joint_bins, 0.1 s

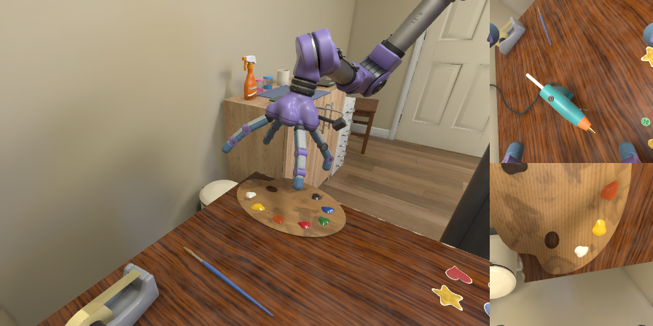R joints 9 28 102 60 -115 78, 584 -433 100, 28 -10 -95, 78 -56 29, 195, tips 0 -137 158, 138 0 161, 0 138 162, -138 0 161. L joints 29 0 74 84 -101 51, 706 52 157, 24 -78 -57, -96 -29 -1, 195, tips 0 110 179, 110 0 179, 0 -110 179, -110 0 179. Camera 1020 -82 415, -59 -64 -49, -73 68 -2

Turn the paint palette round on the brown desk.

139 119 114 136 109 136 255 128 128 128 128 128 128 128 128 128 128 128 128 128 128 128 128 128 128 255 128 128 128 128 128 128 128 128 128 128 128 128
